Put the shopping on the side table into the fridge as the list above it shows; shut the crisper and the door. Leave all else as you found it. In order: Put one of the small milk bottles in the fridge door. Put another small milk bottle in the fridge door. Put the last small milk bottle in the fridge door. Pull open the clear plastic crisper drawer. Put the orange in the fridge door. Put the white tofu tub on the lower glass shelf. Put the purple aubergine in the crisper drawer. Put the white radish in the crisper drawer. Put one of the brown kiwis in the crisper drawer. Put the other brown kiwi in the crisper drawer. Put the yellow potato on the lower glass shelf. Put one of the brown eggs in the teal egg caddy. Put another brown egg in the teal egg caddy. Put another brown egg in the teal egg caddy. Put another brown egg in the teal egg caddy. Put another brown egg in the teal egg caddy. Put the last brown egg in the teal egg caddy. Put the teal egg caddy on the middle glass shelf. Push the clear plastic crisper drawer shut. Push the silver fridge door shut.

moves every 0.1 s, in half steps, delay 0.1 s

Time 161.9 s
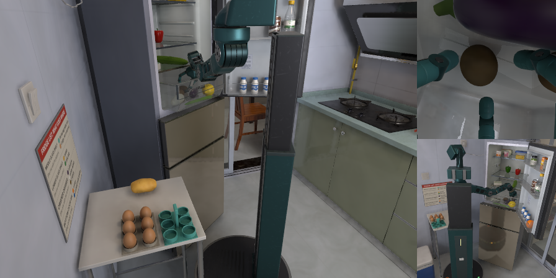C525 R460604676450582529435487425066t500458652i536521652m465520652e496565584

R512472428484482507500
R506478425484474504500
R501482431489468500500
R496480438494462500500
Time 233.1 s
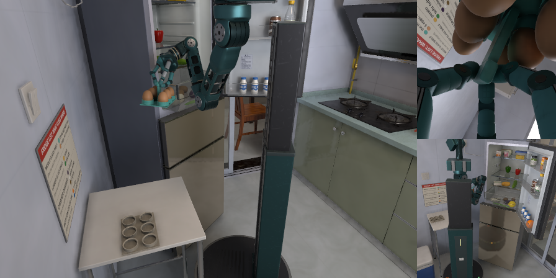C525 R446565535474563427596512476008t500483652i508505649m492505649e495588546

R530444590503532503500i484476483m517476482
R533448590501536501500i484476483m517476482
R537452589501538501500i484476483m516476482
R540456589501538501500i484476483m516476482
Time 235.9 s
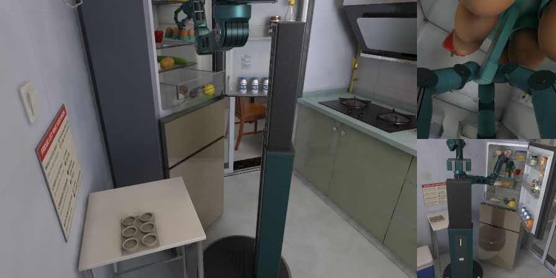C525 R454511662436560548440501420007t500483651i508505649m491505649e492533587

R416518524500512489500i485477484m516476483
R425512508505504485500i485477484m516476483
R442504497508498485500i485477484m516476483
R462500492507494487500i485477484m516476483
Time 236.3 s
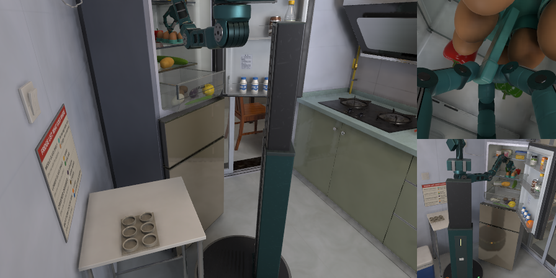C525 R437516670447565555432506427007t500483651i508505649m491505649e478524582

R478502491506494492500i485477484m516476483
R489506494503496494500i485477484m516476483
R497512497i485477484m516476483
R499510499i485477484m516476483
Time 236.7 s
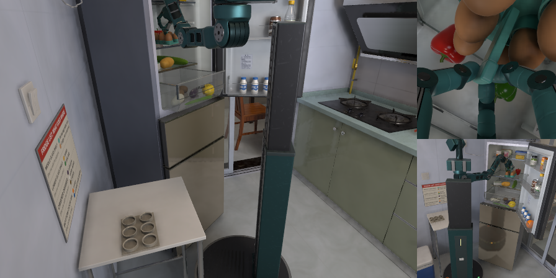C525 R432517669449566555435512425007t500483651i508505649m492505649e476524581

R500502497i485477484m516476483
Ri485477484m516476483
R500502497501500499500i485477484m516476483
Ri485477484m516476483
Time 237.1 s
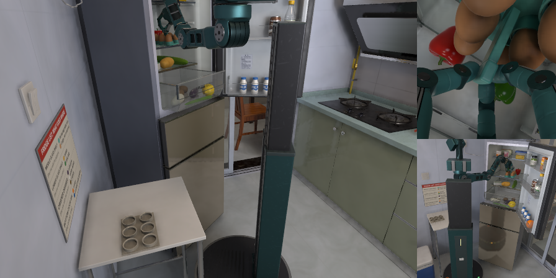C525 R432518669449566555435512425007t500483651i508505649m492505649e476525581

R499502499t500535474i484481485m517480484
Rt500517491i492492495m508492495
Rt500499500i500500501m500500501
Ri501501500m499501500
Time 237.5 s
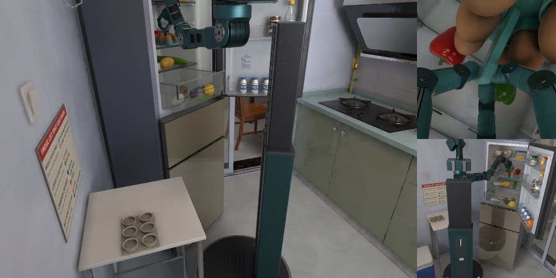C525 R432518669449566555435513425008t500483652i508505649m492505649e476525581

R497500497t500499500i502501500m498501500
Rt500500499i502501500m497502500
Rt500500499i503501500
Rm498501500
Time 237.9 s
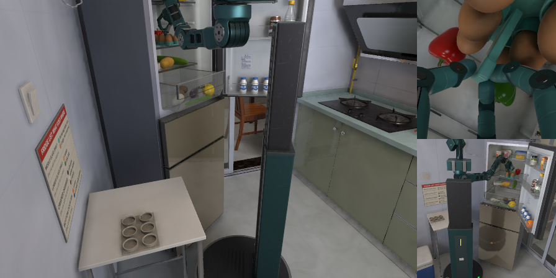C525 R432519669449566555435513425013t500478653i510506649m490506649e476526581

R500498497
R509492489t500502498
R520484478
R535478473501500501500t500503498
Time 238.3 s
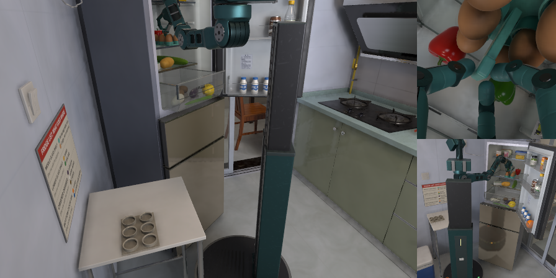C525 R433518668449566556435513425017t500477652i512507649m488507649e476526581

R547476474503502503500t500501500i505503503m495503503
R563488476504502507500t500503499i499500500m500500501
R579502475507498513500t500508497i491495496m508495496
R587526476507492516500t500501501i503502501m497502501
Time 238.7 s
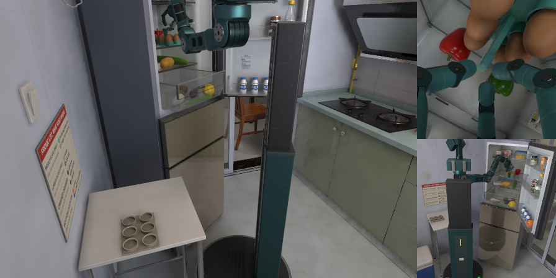C525 R444514662447562558434513426018t500479651i514508651m486508651e483536582

R587548473507488519500t500498502m494503502
R583564468505488520500t500496503
R577572463504488521500
R571574458502488520500i502501501
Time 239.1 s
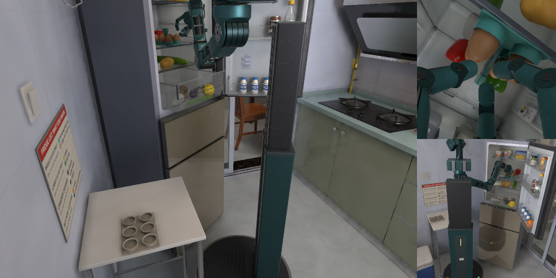C525 R461522657436552557438509422021t500480652i516509651m484509652e495552581

R565574455501490521500
R564572454498494521500
R562572452497496523500
R561572448497498523500
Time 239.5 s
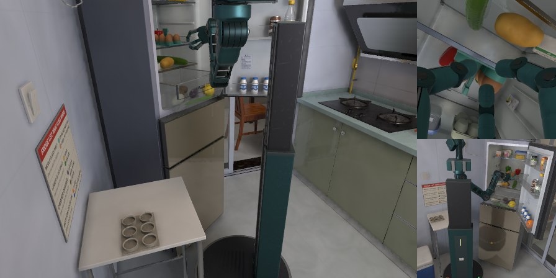C525 R475538647426541553442500419024t500479653i517510652m483510652e512573571

R560572444494500522500
R558572442491504522500
R555572442489506524500
R551574441488508525500
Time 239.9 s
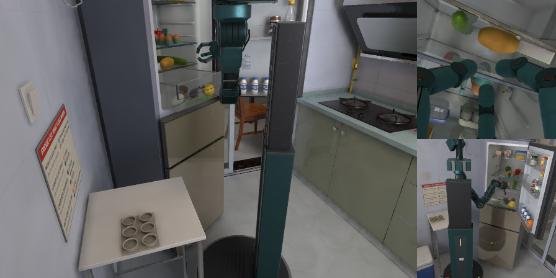C525 R488553635420530552443486419024t500479653i518510652m483510652e522588553

R548574441485510525500
R543576440484514526500
R537580443482516525500
R527580447479516525500
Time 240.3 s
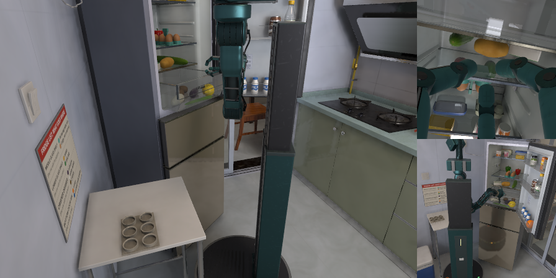C525 R500572621420518557440464428024t500479653i518510652m483510652e524599524

R518578455479516525500
R505572468481516521500
R493560484483514516500
R479542504488508511500
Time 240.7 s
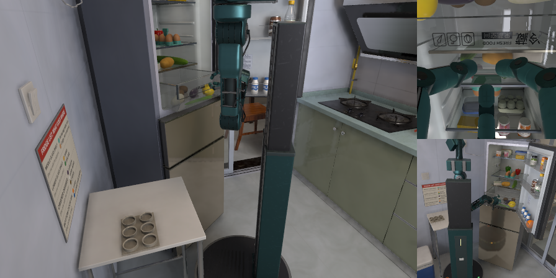C525 R503587612425514564440444442024t500479653i518510652m483510652e519601508

R468526519494504505500
R468514525497502503500
R472506523
R483502514
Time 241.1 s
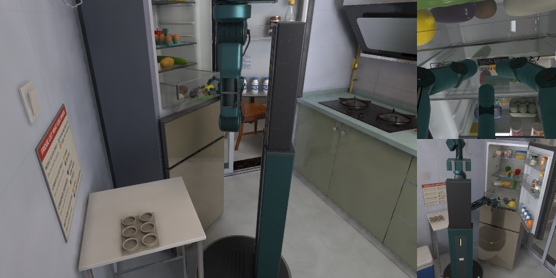C525 R497592615426513566441439446024t500479653i518510652m483510652e519601508

R494500505
hold
hold
R496500504
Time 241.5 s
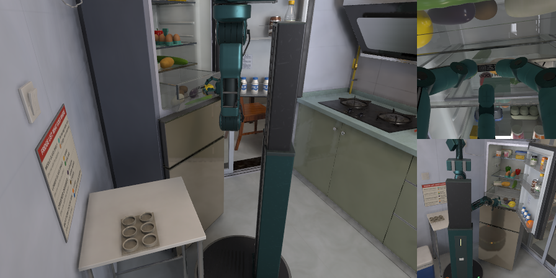C525 R495593617426513566441439447024t500479653i518510652m483510652e520601510

R490500507
R487500510
R486500511
R483500511
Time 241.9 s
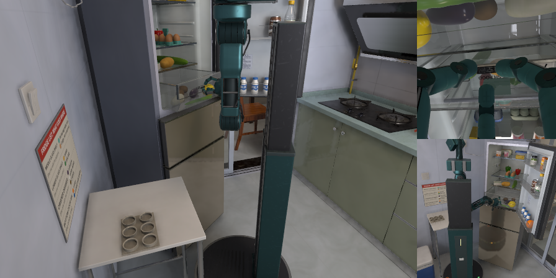C525 R494593619426513566441439447024t500479653i518510652m483510652e520601511

R480502514
R471502519m499501502
R465502524m498501502
R462502527
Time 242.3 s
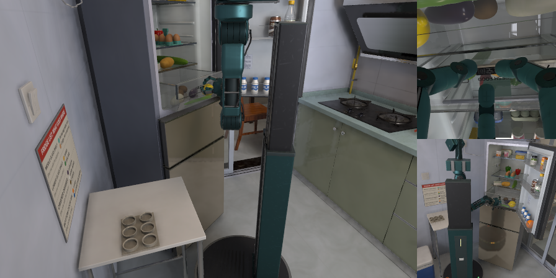C525 R491592621426513566441439446022t500479653i517510652m484509651e520601514

R462502527m497502503
R464502526
R462502527i501501501m496502503
R458504529
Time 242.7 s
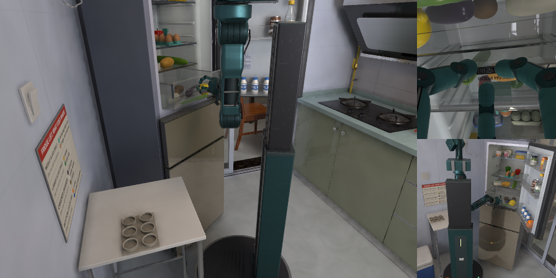C525 R485592625426513566441439446022t500479653i517510652m485509651e519600517

R454504533m495503503
R452504534m494503503
R454504533
R455504531m493504503
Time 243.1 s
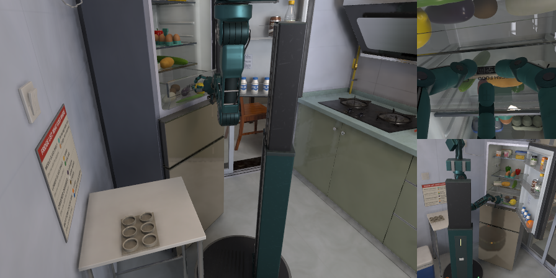C525 R477592631426512566441439446022t500479653i517510652m484509652e517599524

R455502531
R457502530m493504504
R460502527i502501501m493504504
R461502526m492504504
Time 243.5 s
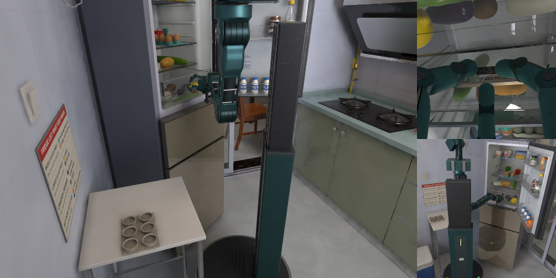C525 R471592636426513566441439447023t500479653i517510652m484509652e515598528

R464502526i501500501
R465502524m492505504
R468502522
R470500520i501500500
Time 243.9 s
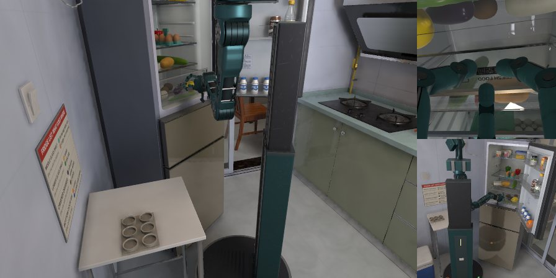C525 R465593640426513566441439446023t500479653i518510653m484509652e513597533

R471500519m491505504
R473500518
R474500516
R477500513i499500500
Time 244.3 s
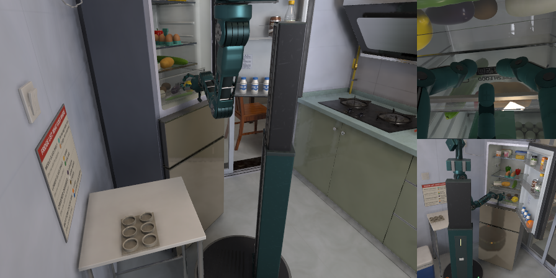C525 R461593643426513566441439447024t500479653i518511653m484509652e511596536

R480502514m490506504
R481500512
R480502514
R480502514m489506504
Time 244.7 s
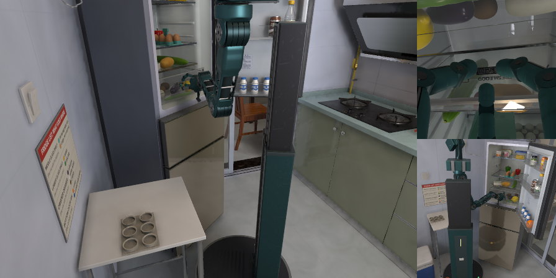C525 R460592644426513566441439447023t500479653i518510653m484509652e510595537

R480502514i500500499
Rm489507504
hold
Rm488507505
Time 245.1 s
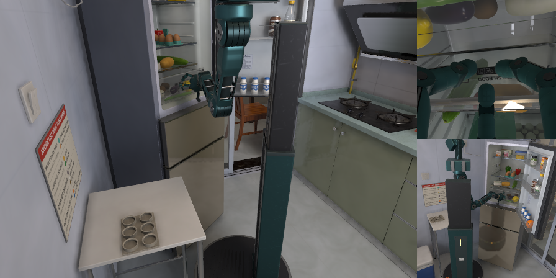C525 R460592644426513566441439446023t500479653i517510652m484509651e510595537

Ri500500501m487507506
hold
Ri501500501m487508506
Rm486508506
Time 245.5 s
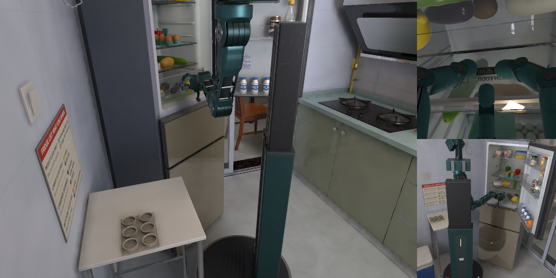C525 R460592644426512566441439446023t500479653i517510652m484509651e510595537

Ri501501501
hold
Rm485508507
Ri502501502
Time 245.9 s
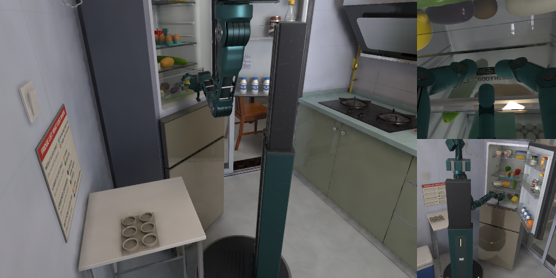C525 R460592644426513566441439446023t500479653i517510652m484509651e510595537

Rm485509507
Rm484509507
hold
hold
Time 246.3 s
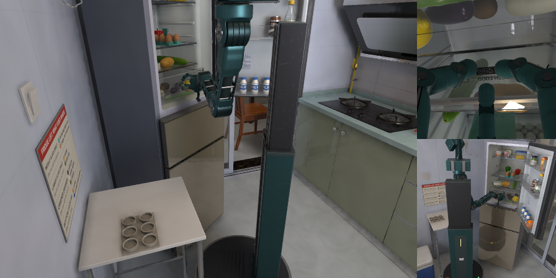C525 R460592644426512566441439446022t500479653i517510652m484509652e510595537

Rm483510507
Ri503502501
hold
Rm482510506
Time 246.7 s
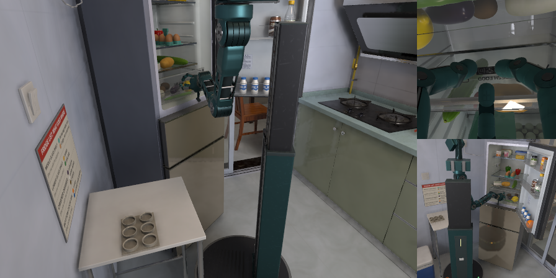C525 R460592644426512566441439446023t500479653i517510653m484509652e510595537

hold
Rm481511506
hold
hold
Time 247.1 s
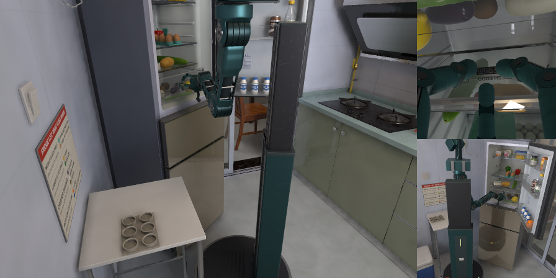C525 R460592644426512566441439446023t500479653i518510653m484509652e510595537

Rm481511506
hold
Ri502501500m480511506
hold
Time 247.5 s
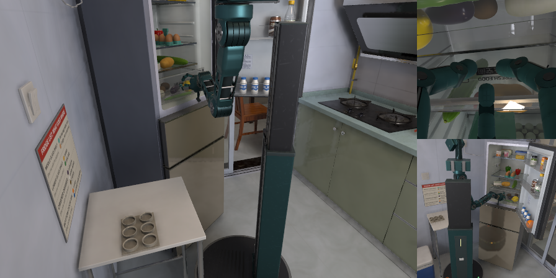C525 R460593644426513566441439446024t500479653i518510653m483510652e510595537

hold
Rm480512506
Ri500500501
hold
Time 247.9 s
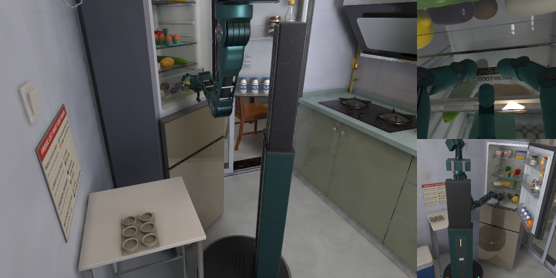C525 R460593644426513566441439447025t500479653i519511653m483510652e510595537

hold
Ri499500500
Rm480512507
R491498505
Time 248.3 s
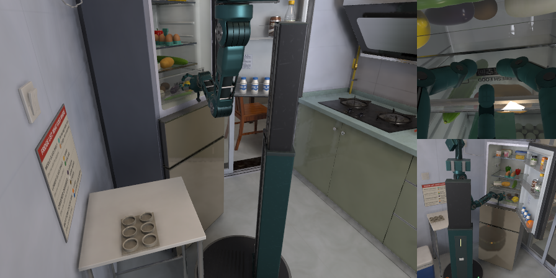C525 R460593644426513566441439447025t500479653i518511653m482510652e510595537

R509498495
R527500482499500499500
R548510469494500497500t500499500m488507502
R565528455490502495500t500497500i502501500m506496497
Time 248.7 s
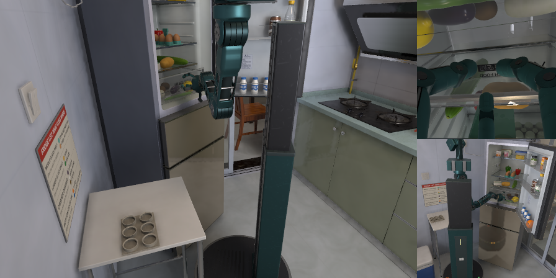C525 R465594640426515566441439448039t500479653i518510653m464521659e513597532

R574542447486504494500m514492495
R569558445483504494500m515491495
R559570449480504494500m509495496
R547578453476502492500m505497498
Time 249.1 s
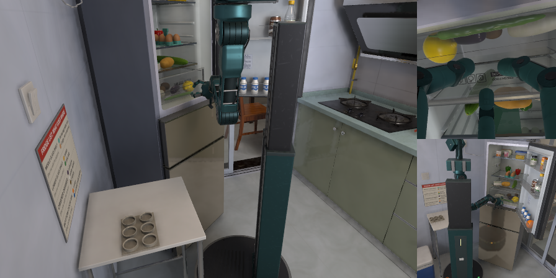C525 R481606629429526566437436457031t500477653i520511653m478513654e518600521

R539582454475502494500m502499499
R534586454472504496500
R527588453470504498500
R518590452472502499500
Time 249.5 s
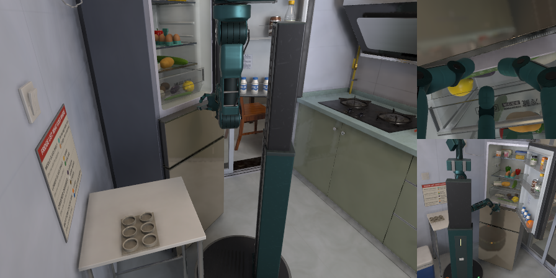C525 R487622620431539561434431470030t500477653i520511653m480512653e519601515

R513594452470500501500
R506594453470500501500
R503592453469502502500
R503590451469504502500
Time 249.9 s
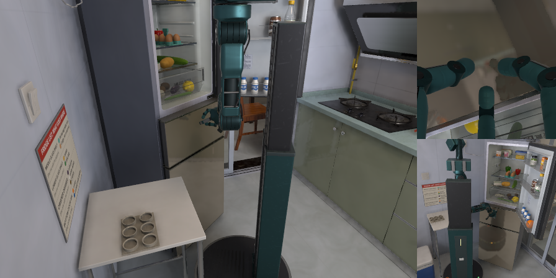C525 R490643609431551552434426486030t500477653i520511653m480512653e519601511

R503588448469504502500
R502588443469504502500
R502588443470504501500
R502586441469506499500
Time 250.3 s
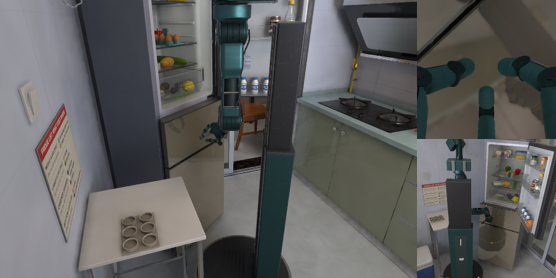C525 R490663597432561541436423506030t500477653i520511653m480512653e519601510

R502582438469506499500
R503574439472506499500
R504566444475506499500
R504554452477506499500
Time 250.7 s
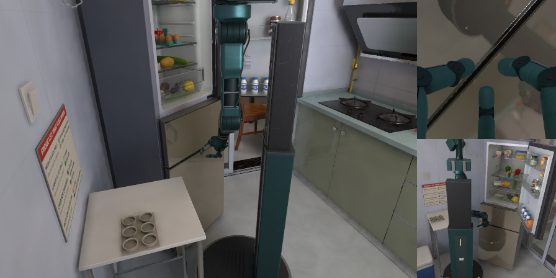C525 R491680583433568530437427525030t500476653i520511653m480512653e519601510

R502542462483506500500
R501524477490502498500
R500508492496500498500
hold
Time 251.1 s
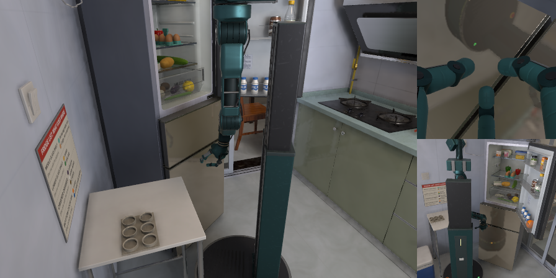C525 R491688576434571524437430535030t500476653i520511653m480512653e519601512

R500500500
hold
B498500503
B494500510
B489500519
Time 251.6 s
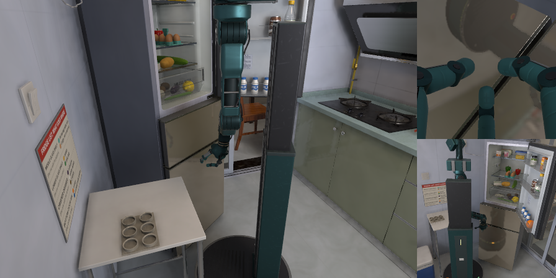C525 R491688576434572524437431535030t500476653i520511653m480512653e520601512

B484500528
B480499536
R501498499 B475499543
B471499549
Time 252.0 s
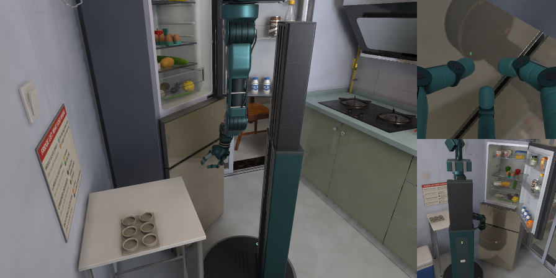C525 R492688570432572518434431529030t500476653i520511653m480512653e525601509

B467498556
B464498563
B460498567
B458497571
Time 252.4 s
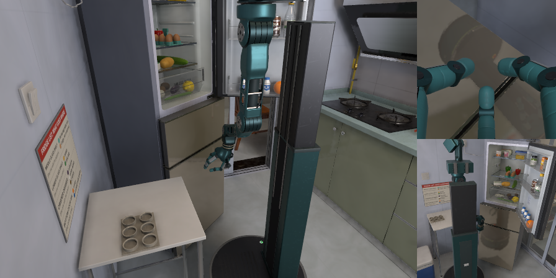C525 R496688560430572506430431517030t500476653i520511653m480512653e539601506

B456497577
R500500500 B454496578
B452496580
B452496581
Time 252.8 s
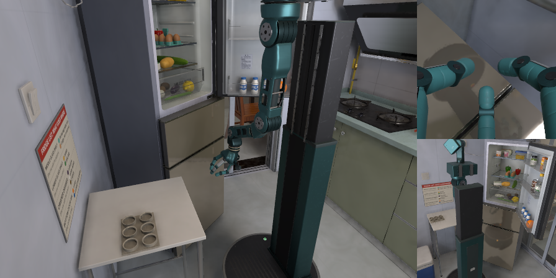C525 R504688548431572489428431500030t500476653i520511653m480512653e558601505

B452496581
B452496581
B453496579
B455496576
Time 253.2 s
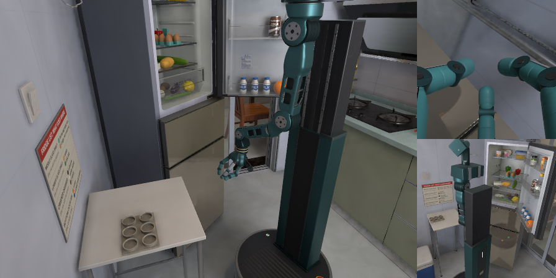C525 R516688538436571473430430482030t500476653i520511653m480512653e578601510

B457496573
B459497569
B461497564
B464497560
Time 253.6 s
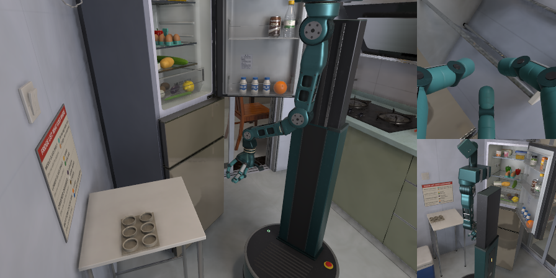C525 R528688531443571459436430467030t500476653i520511653m480512653e595601518

B468498554
B472498545
B476498539
B481499532
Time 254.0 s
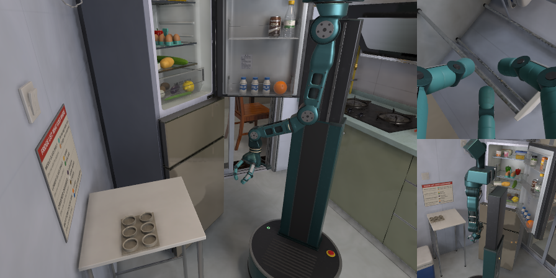C525 R538688528451571450443430457030t500476653i520511653m480512653e609601528

B486499524
R499500501 B491499517
B495499510
B498499502
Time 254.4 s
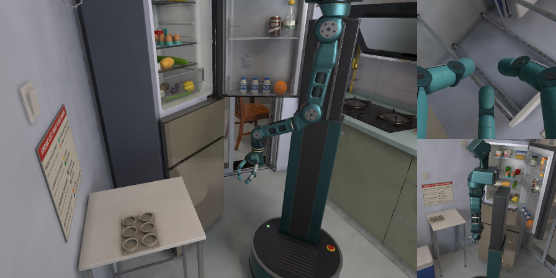C525 R541688528454571447445430454030t500476653i520511653m480512653e611601531

B497499495
B494499487
B490499478
B487499468
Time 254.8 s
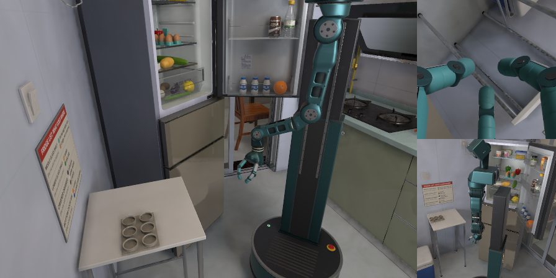C525 R541688531453572449444431455030t500476653i520511653m480512653e612601533

R501500504 B483500459
B480500451
B478500444
B476501437
